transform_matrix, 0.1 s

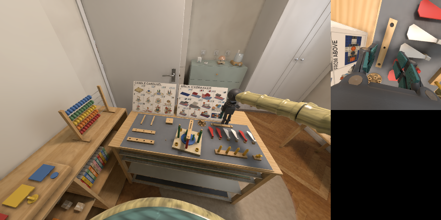R 902 -246 89, 0 0 -100, -99 -14 0, 54. Base. Camera 134 24 700, 76 22 -61, 28 -96 0
matrix: 0.139 -0.990 0.000 0.902 -0.990 -0.139 0.004 -0.246 -0.004 -0.001 -1.000 0.089; gripper: 0.054
base: 0.000 0.000 0.000

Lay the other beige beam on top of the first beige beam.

matrix: 0.117 -0.993 0.008 0.908 -0.993 -0.117 0.006 -0.251 -0.005 -0.009 -1.000 0.070
